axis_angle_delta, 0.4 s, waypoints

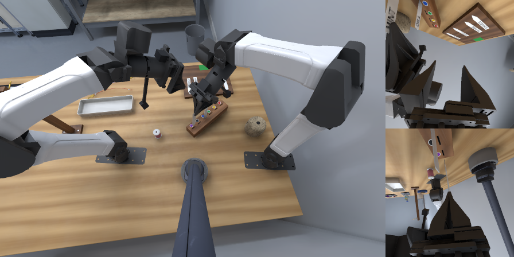R 187 -1 141, -55 56 -61, -71 -70 0, 0. L 281 69 195, 46 -71 -54, 83 55 -2, 60. Camera -99 2 623, 42 2 -91, 4 -100 0

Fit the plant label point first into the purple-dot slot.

right position: 0.1 0.1 -0.2; rotation: 0.74 -0.67 -0.04 0.4; gripper: 0.0
left position: 0.1 0.1 0.0; rotation: 0.07 -0.06 1.00 0.3
